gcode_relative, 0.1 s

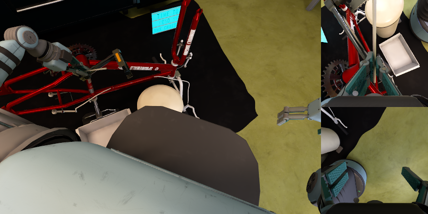R 429 -354 629, 0 0 -100, 0 -100 0, 120. L 371 466 623, 31 -26 -92, -93 -28 -23, 4. Camera 77 21 1192, 40 15 -90, 35 -94 0

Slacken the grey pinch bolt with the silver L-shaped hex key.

T2 G91 G1 X1.3 Y-0.6 Z-0.1 A0.0 B0.0 C0.0 S0.1
